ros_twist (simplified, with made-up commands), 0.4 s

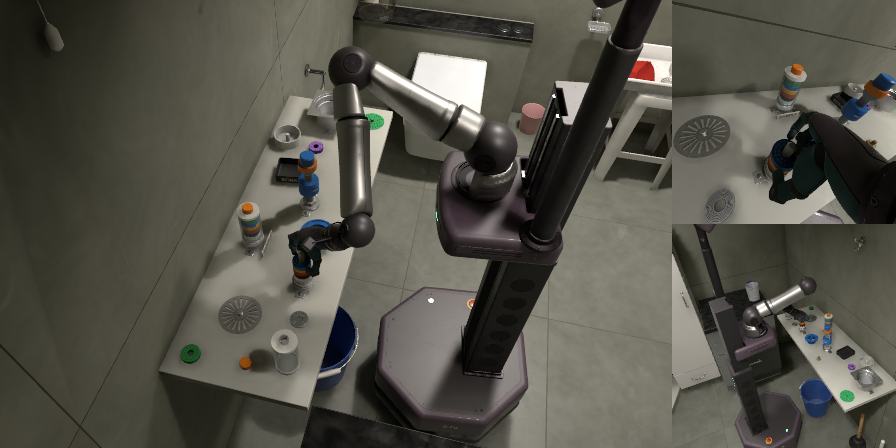R 474 162 915, 26 23 -94, 66 -75 0, 33, tips 15 14 109, 15 80 110, 6 43 68, -10 41 60, -21 40 54. Base. Camera 285 961 2070, 8 -63 -77, -99 -12 0

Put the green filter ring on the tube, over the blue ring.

twist: {linear: {x: -0.014, y: -0.014, z: 0.056}, angular: {x: 0.00, y: 0.00, z: 0.00}}
gripper: {position: 0.033}
thumb: {thumb_x: 0.000, thumb_y: 0.000, thumb_z: 0.000}
index: {index_x: 0.000, index_y: 0.000, index_z: 0.000}
middle: {middle_x: 0.000, middle_y: 0.000, middle_z: 0.005}
ring: {ring_x: 0.000, ring_y: 0.000, ring_z: 0.004}
little: {little_x: 0.000, little_y: -0.001, little_z: 0.008}
cmd_vel: {linear: {x: 0.000, y: 0.000}, angular: {z: 0.000}}
